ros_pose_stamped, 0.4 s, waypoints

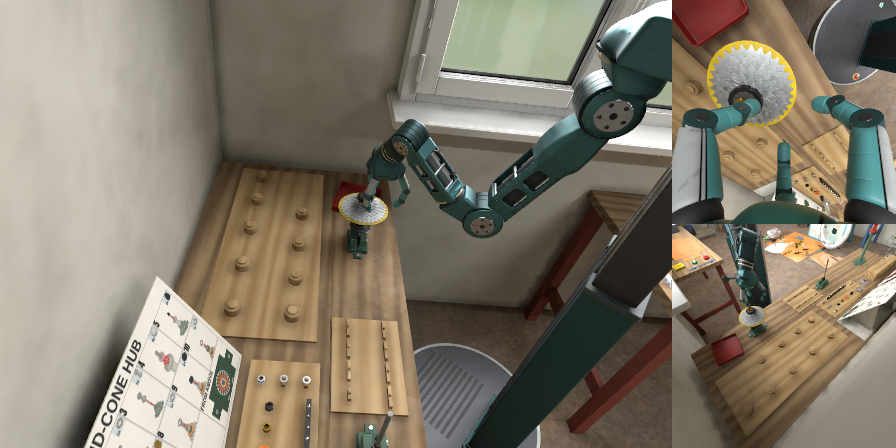R 448 113 211, 0 -1 -100, -89 46 0, 71, tips 0 -40 151, 39 23 152, -40 23 152. Base. Camera -7 928 914, 44 -61 -66, -75 -65 11
pose: {position: {x: 0.4478, y: 0.1134, z: 0.2106}, orientation: {x: 0.519, y: -0.855, z: 0.002, w: 0.003}}
gripper: {position: 0.0708}
thumb: {thumb_x: 0.0000, thumb_y: -0.0401, thumb_z: 0.1515}
index: {index_x: 0.0393, index_y: 0.0227, index_z: 0.1523}
middle: {middle_x: -0.0395, middle_y: 0.0228, middle_z: 0.1522}
base: {forward: 0.0000, left: 0.0000, turn_left: 0.000}

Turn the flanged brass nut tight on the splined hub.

pose: {position: {x: 0.4620, y: 0.1285, z: 0.2104}, orientation: {x: 0.525, y: -0.851, z: 0.000, w: 0.000}}
gripper: {position: 0.0726}
thumb: {thumb_x: 0.0000, thumb_y: -0.0439, thumb_z: 0.1521}
index: {index_x: 0.0391, index_y: 0.0231, index_z: 0.1521}
middle: {middle_x: -0.0390, middle_y: 0.0225, middle_z: 0.1518}
base: {forward: 0.0000, left: 0.0000, turn_left: 0.001}
